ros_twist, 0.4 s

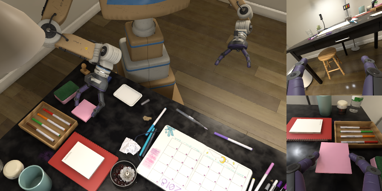R 472 -350 57, 51 -57 -64, -74 -67 0, 71, tips 0 -44 146, 0 43 147. L 350 353 15, 80 -56 -21, -60 -73 -32, 126, tips 0 75 146, 0 -74 147. Camera 1061 -253 874, -58 14 -80, 23 97 0

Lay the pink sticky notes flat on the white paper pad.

right_twist: {linear: {x: 0.211, y: -0.029, z: 0.061}, angular: {x: 0.00, y: 0.00, z: 0.05}}
right_gripper: {position: 0.056}
right_thumb: {thumb_x: 0.000, thumb_y: 0.000, thumb_z: 0.000}
right_index: {index_x: 0.000, index_y: 0.000, index_z: 0.000}
left_twist: {linear: {x: 0.000, y: 0.000, z: 0.000}, angular: {x: 0.00, y: 0.00, z: 0.00}}
left_gripper: {position: 0.126}
left_thumb: {thumb_x: 0.000, thumb_y: 0.000, thumb_z: 0.000}
left_index: {index_x: 0.000, index_y: 0.000, index_z: 0.000}
